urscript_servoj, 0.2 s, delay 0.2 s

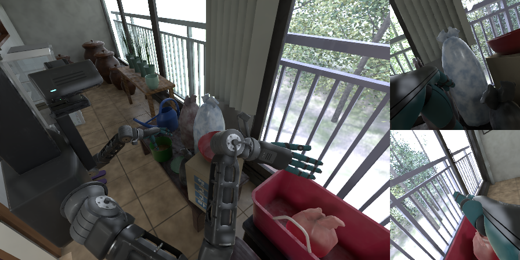R joints 42 70 -5 114 29 -94 118, 553 -539 599, 87 0 -50, 0 -100 0, 28, tips 55 104 75, 27 143 97, 4 150 106, -18 145 97. L joints 8 18 -25 136 5 -71 33, 494 75 315, 42 -32 -85, -88 8 -46, 96, tips 15 10 124, 21 -104 125, 4 -105 125, -13 -105 122. Torso joints 190. Base. Camera 72 -625 1002, 55 57 -61, 69 -72 -4
servoj([0.7395, 1.2297, -0.0941, 1.9917, 0.5117, -1.6418, 2.0549]) # right
rq_move(181) # right
set_thumb([0.055, 0.104, 0.075]) # right
set_index([0.027, 0.143, 0.097]) # right
set_middle([0.004, 0.150, 0.106]) # right
set_ring([-0.018, 0.145, 0.097]) # right
servoj([0.1436, 0.3085, -0.4283, 2.3809, 0.0809, -1.2312, 0.5809]) # left
rq_move(0) # left
set_thumb([0.015, 0.010, 0.124]) # left
set_index([0.021, -0.104, 0.125]) # left
set_middle([0.004, -0.105, 0.125]) # left
set_ring([-0.013, -0.105, 0.122]) # left
set_torso([0.190])
set_base([0.000, 0.000, 0.0000])

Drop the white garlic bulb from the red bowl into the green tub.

servoj([0.7444, 1.2286, -0.0960, 1.9903, 0.5129, -1.6429, 2.0527]) # right
set_index([0.026, 0.144, 0.097]) # right
set_middle([0.004, 0.153, 0.102]) # right
set_ring([-0.018, 0.145, 0.098]) # right
servoj([0.5309, 0.1916, -0.5507, 2.3144, 0.1637, -1.5969, 0.7886]) # left
set_index([0.021, -0.104, 0.124]) # left
